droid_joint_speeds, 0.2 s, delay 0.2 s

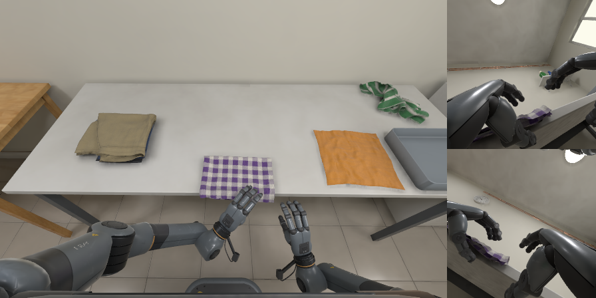R joints 0 39 -65 56 -124 -97 172, 373 -213 788, 96 25 -11, 10 3 99, 83, tips 16 -4 123, 28 96 125, 6 96 124, -17 97 121. L joints 30 13 -96 45 -115 -82 168, 413 -109 802, 70 -69 -17, -11 13 -99, 66, tips 17 -6 124, 27 -88 125, 6 -88 125, -16 -88 121. Torso joints 716. Base. Head 0 52. Camera 126 0 1464, 62 0 -78, 0 -100 0

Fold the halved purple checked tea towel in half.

[0.00, 0.00, 0.00, 0.00, 0.00, 0.00, 0.00, 0.13, 0.000, 0.000, 0.000, 0.000, 0.000, 0.000, 0.000, 0.000, 0.000, 0.000, 0.000, 0.000, 0.03, -0.06, 0.02, -0.08, 0.01, 0.02, 0.03, 0.37, 0.000, -0.005, 0.000, -0.001, 0.002, 0.000, 0.000, 0.007, -0.001, 0.001, 0.009, 0.000, 0.000, 0.000, 0.000, 0.00, 0.00, 0.00]
